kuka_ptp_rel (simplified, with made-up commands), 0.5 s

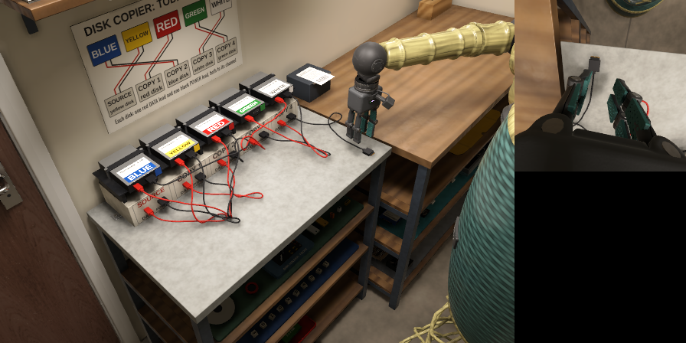R joints 135 97 45 136 -95 -93 -104, 451 -456 77, 2 0 -100, 58 81 2, 39. Torso joints 580. Camera 310 625 861, 31 -69 -65, -93 -35 -7

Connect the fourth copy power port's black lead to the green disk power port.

PTP_REL {A1 -1.55, A2 3.42, A3 -0.40, A4 0.85, A5 -3.01, A6 -0.29, A7 -8.14}
